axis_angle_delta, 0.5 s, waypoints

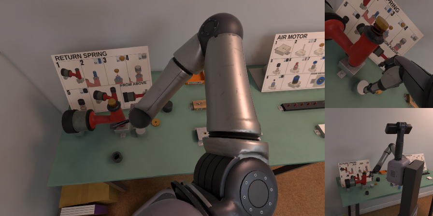R 442 -151 126, 7 13 -99, 87 -49 0, 46, tips 13 0 106, 13 80 107, 5 37 62, -8 34 55. Base. Head -37 57. Camera 107 -44 716, 44 -33 -84, -60 -80 0

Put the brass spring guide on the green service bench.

position: 3.0 0.9 8.8; rotation: 0.87 -0.49 0.02 22.1; gripper: 4.3; thumb: 0.0 0.3 -0.1; index: 0.1 -0.1 -0.1; middle: 0.0 0.0 0.1; ring: 0.0 0.0 0.2
base: 0.0 0.0 0.0
head: 0.1 -0.1
